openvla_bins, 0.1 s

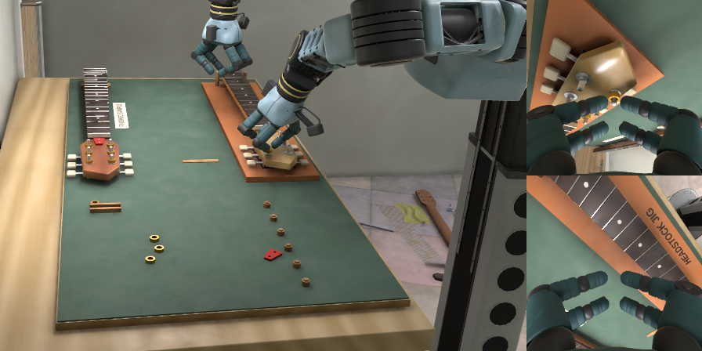R -95 -218 1665, -7 91 40, 84 27 -47, 13, tips 19 -15 109, 19 15 109, -19 14 109, -19 -14 109. L -5 -56 1414, -40 68 61, -63 27 -73, 12, tips 19 14 109, 19 -15 109, -19 -15 109, -19 14 109. Base. Camera 574, 7 -91 -40

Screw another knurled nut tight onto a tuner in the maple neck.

128 128 128 128 128 128 30 128 128 128 128 128 128 128 128 128 128 128 128 128 128 128 129 123 126 8 128 128 128 128 129 128 128 129 128 128 127 128 128 128 128
